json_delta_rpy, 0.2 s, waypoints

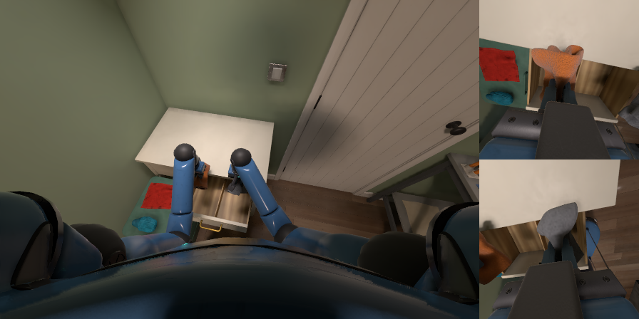R 423 12 930, 4 3 -100, -19 -98 -4, 15. L 452 214 930, 9 0 -100, -17 -99 -1, 16. Base. Head 1 58. Camera 99 2 1649, 53 1 -85, 2 -100 0

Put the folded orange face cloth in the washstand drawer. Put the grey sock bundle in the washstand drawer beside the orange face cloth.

{"right": {"position": {"x": -43.6, "y": 25.8, "z": -1.3}, "rotation": {"roll": 0.9, "pitch": -0.2, "yaw": 0.0}, "grip": 0.08}, "left": {"position": {"x": -42.9, "y": -4.0, "z": -1.3}, "rotation": {"roll": -0.1, "pitch": -0.5, "yaw": -0.6}, "grip": 0.10}}
